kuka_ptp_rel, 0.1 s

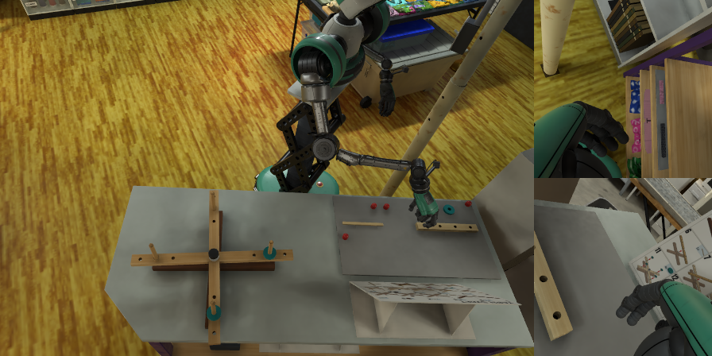R joints 32 25 -24 81 12 -72 38, 595 -274 967, -1 0 -100, 94 -34 -1, 60, tips 15 9 125, 24 84 125, 6 84 126, -10 40 66, -21 39 60. L joints -53 25 21 132 65 -56 61, 240 219 945, 12 -90 -41, -59 -40 71, 52, tips 15 -13 124, 21 -80 125, 4 -81 125, -12 -80 121, -27 -83 110. Torso joints 411. Base. Camera 425 -1206 2077, -29 52 -80, 82 57 8

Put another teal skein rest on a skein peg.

R: PTP_REL {A1 0.08, A2 -0.05, A3 -0.03, A4 -0.15, A5 -0.01, A6 0.04, A7 -0.03}
R: GRIP(60.8)
L: PTP_REL {A1 0.09, A2 0.04, A3 -0.03, A4 -0.05, A5 -0.02, A6 -0.03, A7 0.06}
SET_base({forward 7.2, left 11.3, turn_left 2.43})
